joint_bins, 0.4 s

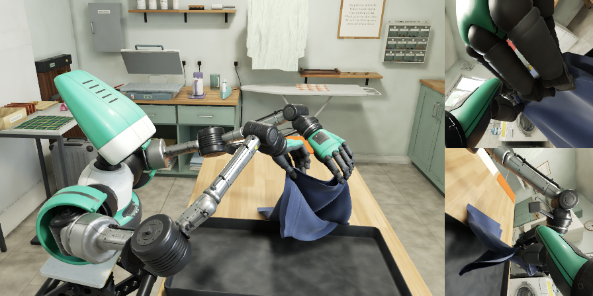R joints 115 33 -69 83 97 -66 -27, 603 -26 441, 43 8 -90, 24 95 20, 0, tips 15 50 123, 22 62 126, 4 60 126, -13 54 122, -28 56 109. L joints 112 7 -59 42 86 -62 -51, 730 -24 438, 55 -8 -83, -21 95 -24, 0, tips 17 -45 122, 21 -58 127, 4 -53 126, -13 -47 122, -28 -49 109. Torso joints 186. Base. Camera 484 -954 879, -8 93 -37, 100 8 0

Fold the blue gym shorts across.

128 127 128 127 128 128 128 0 128 128 128 128 128 128 128 128 128 128 128 128 128 128 128 128 128 128 128 128 128 128 0 128 128 128 128 128 128 128 128 128 128 128 128 128 128 128 128 127 114 128
